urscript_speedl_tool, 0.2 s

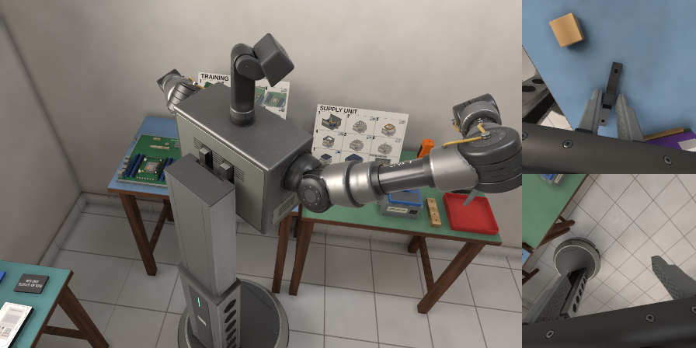R 577 808 724, 0 100 0, 74 0 -67, 110. L -176 1264 1117, 0 100 0, 63 0 77, 20. Base. Camera 2129, 3 73 69, 100 -4 0

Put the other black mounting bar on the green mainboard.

speedl(in_tool([0.000, 0.000, 0.000, 0.00, 0.00, 0.00]), a=5) # right
rq_move(0) # right
speedl(in_tool([-0.002, 0.001, 0.002, 0.00, 0.00, 0.00]), a=5) # left
rq_move(208) # left
set_base([0.000, 0.000, 0.00])
